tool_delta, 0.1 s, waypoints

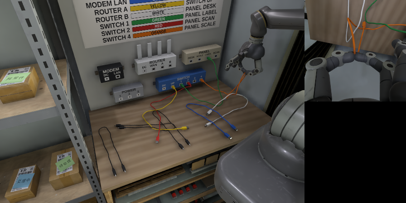R 481 490 900, 1 100 7, -54 -5 84, 0, tips 0 -13 158, 30 94 176, 0 7 160, -30 95 176. Base. Camera 711, -2 59 81, 100 4 0

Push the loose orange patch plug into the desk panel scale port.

R519511497498502455500t500507496i500500500m500488493r500500500 B500500499
